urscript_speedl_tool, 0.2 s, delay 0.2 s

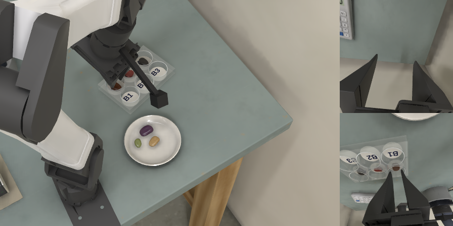R -90 748 503, -27 94 22, -62 1 -78, 20. L -203 622 939, -2 100 -6, -44 4 90, 75. Camera 780, 1 87 50, 100 -2 0

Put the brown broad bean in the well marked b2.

speedl(in_tool([0.007, -0.004, 0.025, 0.02, -0.01, -0.01]), a=5) # right
rq_move(187) # right
speedl(in_tool([0.000, 0.000, 0.000, 0.00, 0.00, 0.00]), a=5) # left
rq_move(0) # left
